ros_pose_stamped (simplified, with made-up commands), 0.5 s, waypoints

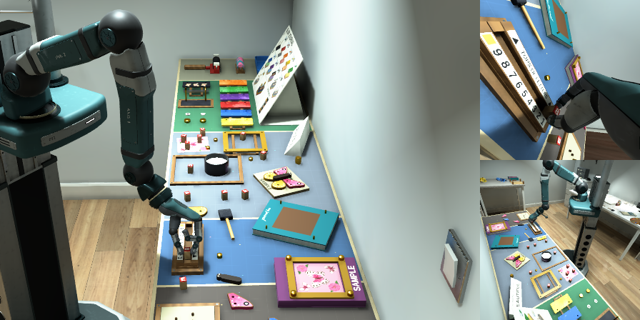R 522 51 54, 30 -35 -89, 79 62 2, 5, tips 15 31 124, 16 59 126, 6 44 72. Base. Camera 1319 -933 1017, -48 73 -48, 83 55 1
pose: {position: {x: 0.5219, y: 0.0513, z: 0.0541}, orientation: {x: 0.427, y: 0.873, z: -0.094, w: 0.216}}
gripper: {position: 0.0055}
thumb: {thumb_x: 0.0151, thumb_y: 0.0310, thumb_z: 0.1243}
index: {index_x: 0.0156, index_y: 0.0592, index_z: 0.1257}
middle: {middle_x: 0.0063, middle_y: 0.0437, middle_z: 0.0720}
base: {forward: 0.0000, left: 0.0000, turn_left: 0.000}

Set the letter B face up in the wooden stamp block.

pose: {position: {x: 0.5235, y: 0.0478, z: 0.0474}, orientation: {x: 0.426, y: 0.873, z: -0.097, w: 0.218}}
gripper: {position: 0.0022}
thumb: {thumb_x: 0.0152, thumb_y: 0.0332, thumb_z: 0.1237}
index: {index_x: 0.0158, index_y: 0.0574, index_z: 0.1252}
middle: {middle_x: 0.0062, middle_y: 0.0435, middle_z: 0.0725}
base: {forward: -0.0002, left: 0.0000, turn_left: 0.000}
